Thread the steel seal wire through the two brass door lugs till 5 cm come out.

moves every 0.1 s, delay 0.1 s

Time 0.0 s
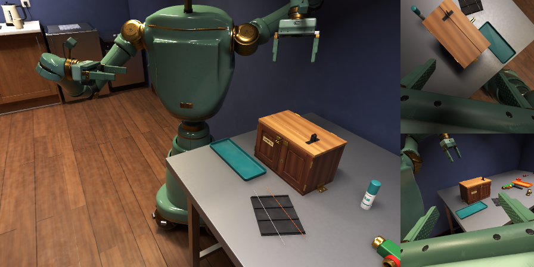C531 R439569456600509497499484401110e381606516 L579563469493592461410512543110e615524554

hold
Le506508495
Le513521488
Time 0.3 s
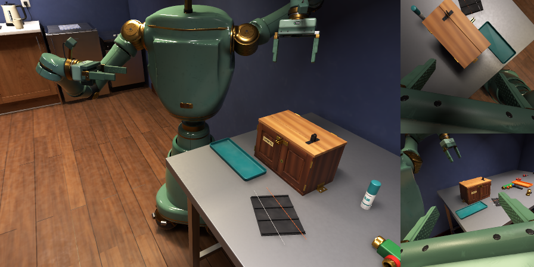C531 R439569456600509497499484401110e381606516 L579563469493592461410512543110e615524554

L501500501e517530482
Le516531480
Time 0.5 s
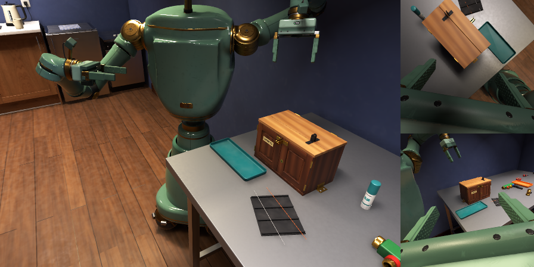C531 R439569456600509497499484401110e381606516 L579563469493592461410511543110e618528552

R500499501 Le513529478
Le510527478
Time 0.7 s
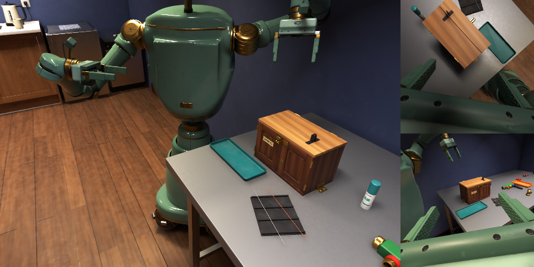C531 R439569456600509497499484401110e381605516 L579563469493592460410511543110e622535548

Le508525478
Le506523478
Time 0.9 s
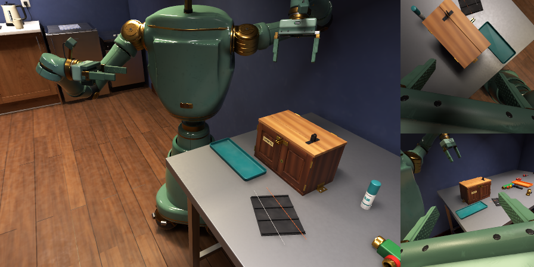C531 R439569456600509497499484401110e381606516 L579563469493592460410511543110e624541544

Le505521481
Le503518482
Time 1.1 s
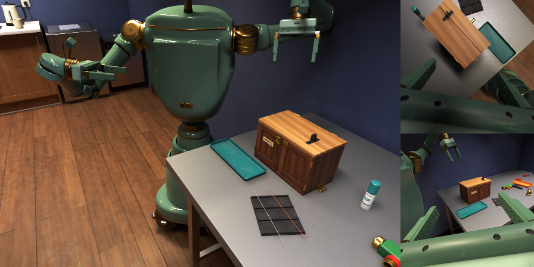C531 R439569456600509497499484401110e381606516 L579563469493592461410511543110e625546539

Le502515484
Le501513485
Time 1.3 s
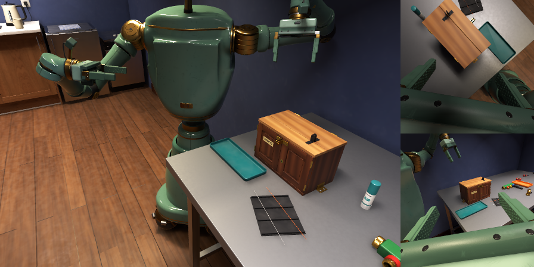C531 R439569456600509497499484401110e381606516 L579563469493592461410511543110e626550535

Le500510487
Le500509489
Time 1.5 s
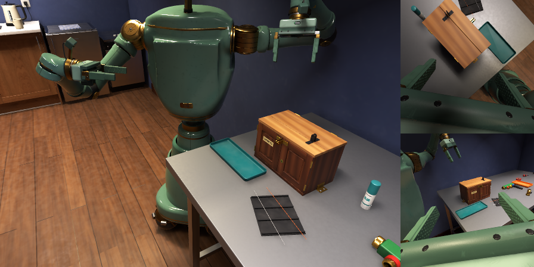C531 R439569456600509497499484401110e381606516 L579563469493592461410511543110e626553532

Le500508490
Le501509491
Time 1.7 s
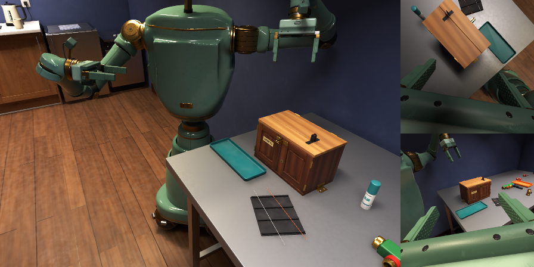C531 R439569456600509497499484401110e381606516 L579563469493592461410511543110e626555530

Le501508492
hold
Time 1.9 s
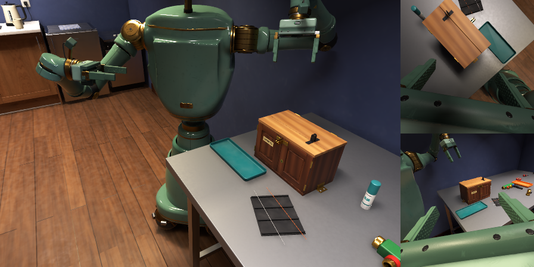C531 R439569456600509497499484401110e381606516 L579563469493592461410511543110e626557528

Re500500500 L500500500e499506494
Le500506492
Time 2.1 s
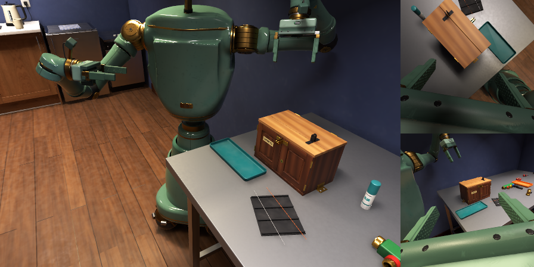C531 R439569456600509497499484401110e381606516 L579563469493592461410511543110e626558527

Le499507494
Re501501500 L499501498500500500460e499504494
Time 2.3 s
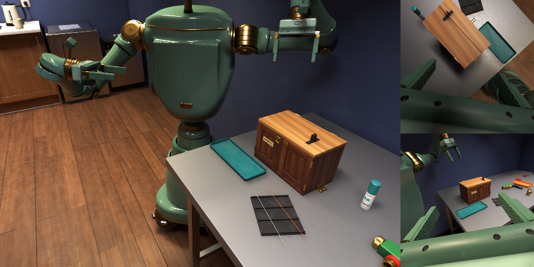C531 R439569456600509497499484401110e381606516 L579563469493592461410511543110e626559525

L495503491499499500460
L489507482499497501460
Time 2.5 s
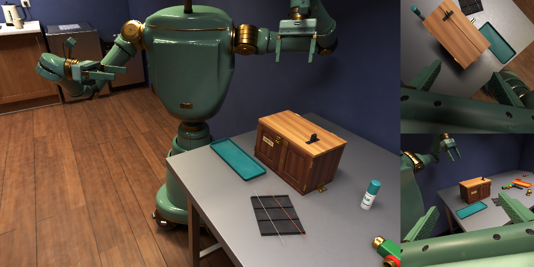C531 R439569456600509497499484401110e381606516 L578563468493592460410511542077e626560524

L484512472500495501460
L480515464499493501460
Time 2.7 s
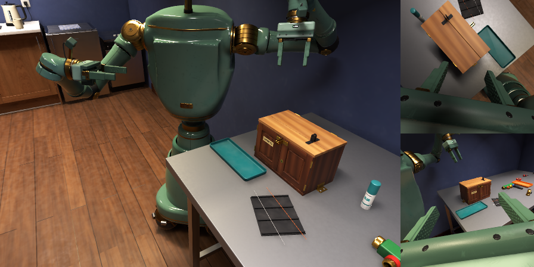C531 R439569456600509497499484401110e381606516 L576565463494591460409511540052e626559522

L477517459498492502483
L476519457498492503500
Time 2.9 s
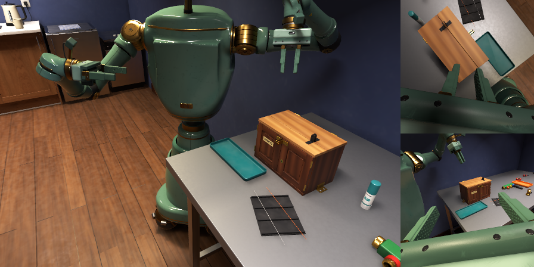C531 R439569456600509497499484401110e381606516 L571569455496591459407511534020e624555517

L476520456498492503500
L477521455498492502500e485486467
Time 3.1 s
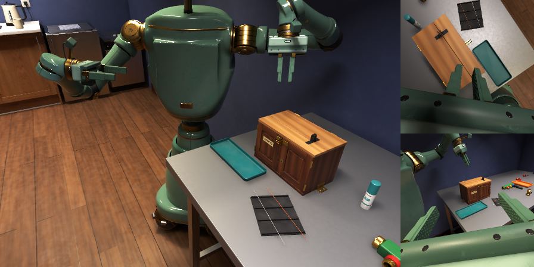C531 R439569456600509497499484401110e381606516 L566573445497591459405510529020e622552510

L478522455498491502500e483487467
L478523456498491502500
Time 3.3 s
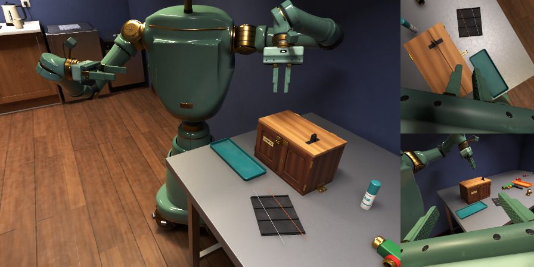C531 R439569456600509497499484401110e381606516 L561578435499591458403509523020e619549503

L479525455498492502500
L480526455498492502500
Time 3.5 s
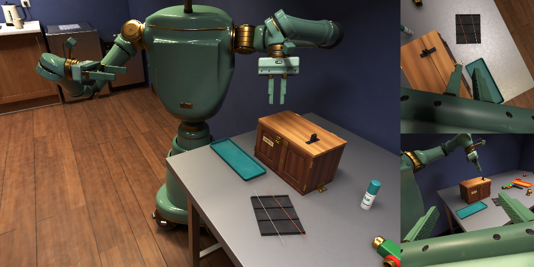C531 R439569456600509497499484401110e381606516 L557584426501590457402508516020e615546495

L481528456497491503500e475501468
L482529456497491503500
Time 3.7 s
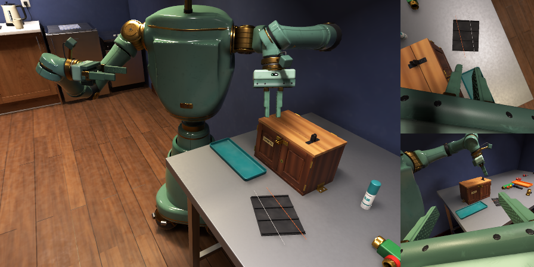C531 R439569456600509497499484401110e381606516 L552590416502590456401507510020e609546488

L485530458498492502500
L487534459498492502500
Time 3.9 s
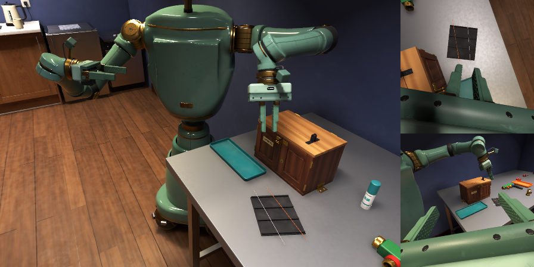C531 R439569456600509497499484401110e381606516 L549596407504589455400506503020e604547481

L490536460497492502500
L493539462498492502500
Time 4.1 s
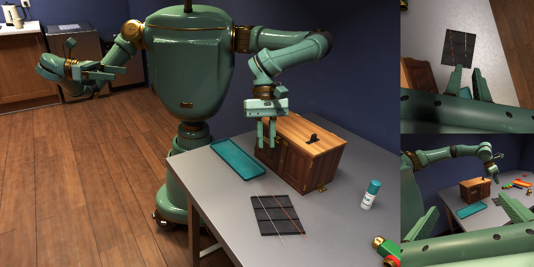C531 R439569456600509497499484401110e381606516 L546604398505589455400505497020e597549475

L497541466498492502500
L502544470497491502500
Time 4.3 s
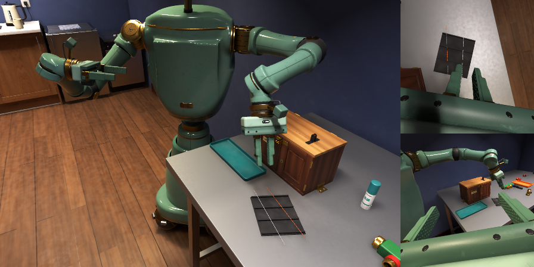C531 R439569456600509497499484401110e381606516 L545612390507589454400504491020e591554470

L508544476497492502500
L512541483498493502500
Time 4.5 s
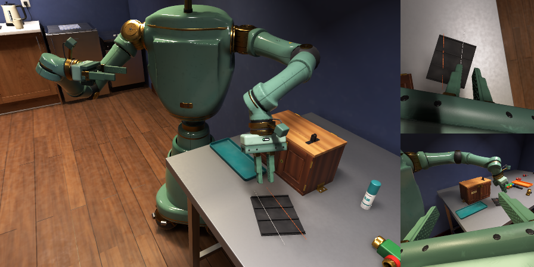C531 R439569456600509497499484401110e381606516 L546622384509588454401502485020e586559467

L512533490499494502500
L511524495499495501500
